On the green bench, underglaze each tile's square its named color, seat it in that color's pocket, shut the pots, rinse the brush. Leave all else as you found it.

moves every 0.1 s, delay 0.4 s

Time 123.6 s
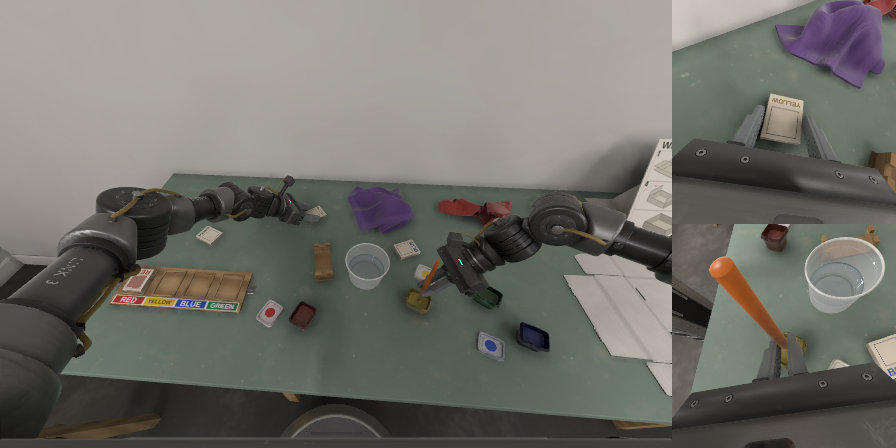C548 R550640319434574487481500598010e640576286 L481657401567562541552500415051e413582320 E500548

hold
hold
hold
hold
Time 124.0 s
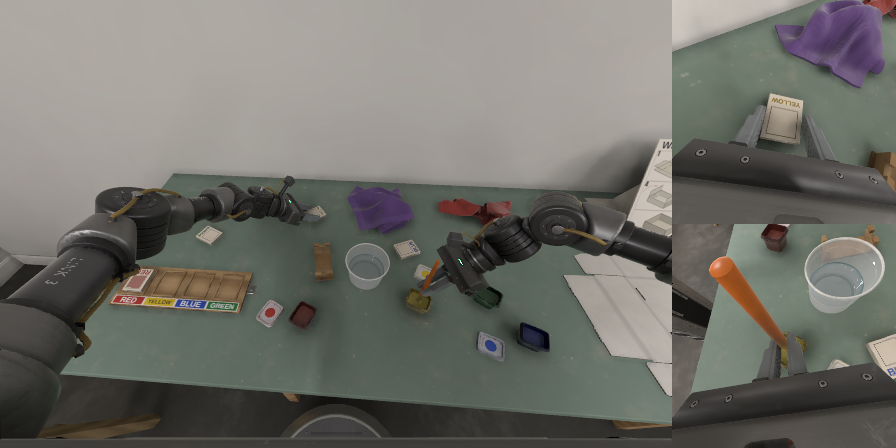C548 R551640319434574487481500598010e640576286 L481657401567562541552500415051e413582320 E500548

hold
hold
hold
hold
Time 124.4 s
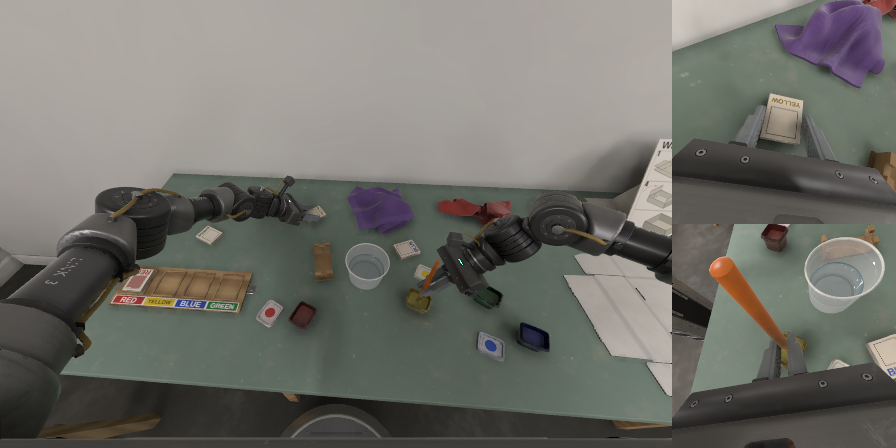C548 R551640319434574487481500598010e640576286 L481657401567562541552500415051e413582320 E500548

hold
hold
hold
hold
